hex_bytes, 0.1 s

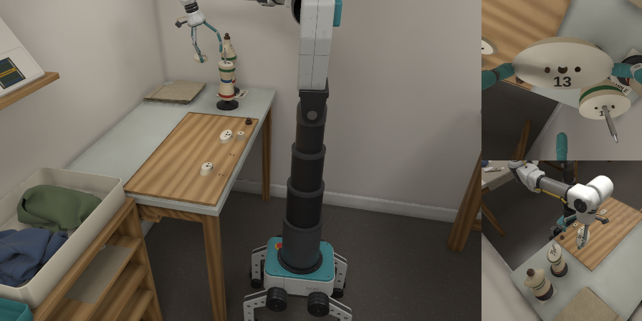R -170 536 1748, 25 97 4, 32 -12 94, 121, tips 0 -69 199, 60 36 199, -54 31 200. Base. Camera 1652, -1 55 84, 100 3 0

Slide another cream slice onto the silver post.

8479007B07D9812785647800800800800800800800800800800800800
